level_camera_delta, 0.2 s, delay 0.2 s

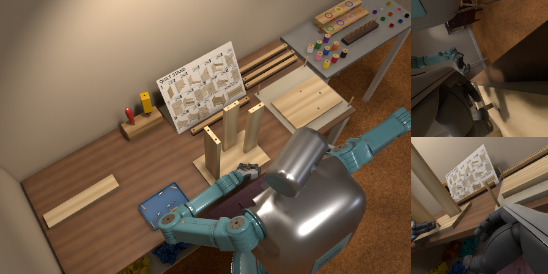R 474 1560 792, -83 26 -50, -52 0 86, 38, tips 15 20 124, 21 73 125, 4 73 126. L 169 1541 764, 8 48 87, -99 -4 11, 6, tips 18 -32 106, 18 -62 108, 6 -43 74. Base. Camera 2397, -2 86 51, 100 2 0

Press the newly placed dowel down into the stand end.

R500500500500500500499t499500500i500500500m500499500 L499491487500500500500t500500500i500500500m500500500 B500500500
